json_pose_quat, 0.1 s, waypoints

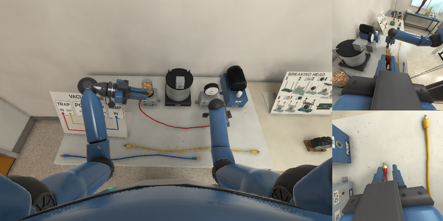R 490 -378 72, 0 -52 -86, -100 0 0, 28. L 503 80 355, 5 -94 -34, -100 -5 0, 14. Base. Camera 98 -2 897, 51 -2 -86, -3 -100 0
{"right": {"position": [0.490, -0.378, 0.072], "rotation": [0.190, 0.682, -0.681, 0.188], "gripper": 0.028}, "left": {"position": [0.503, 0.080, 0.355], "rotation": [0.395, 0.594, -0.564, 0.415], "gripper": 0.014}, "base": [0.000, 0.000, 0.000]}

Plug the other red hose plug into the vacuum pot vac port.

{"right": {"position": [0.507, -0.365, 0.069], "rotation": [0.186, 0.677, -0.689, 0.180]}, "left": {"position": [0.503, 0.079, 0.355], "gripper": 0.000}, "base": [0.000, 0.000, 0.001]}
